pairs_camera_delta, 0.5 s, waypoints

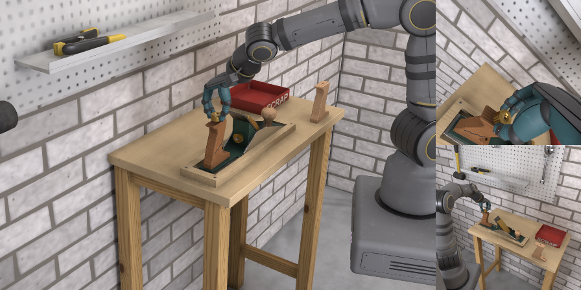R -1 -68 1338, -2 90 43, -72 -31 62, 18, tips 14 25 104, 20 56 105, 5 56 105. Base. Camera 669, 3 -90 -44

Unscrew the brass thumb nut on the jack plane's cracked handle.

position x=+0 y=-2 z=+2 rotation rx=+1.2 ry=-45.7 rz=-21.8 grip=-15 thumb thumb_x=+0 thumb_y=+10 thumb_z=-3 index index_x=-1 index_y=-8 index_z=-1 middle middle_x=+0 middle_y=-6 middle_z=-1 | base forward=+0 left=+0 turn_left=+0.0
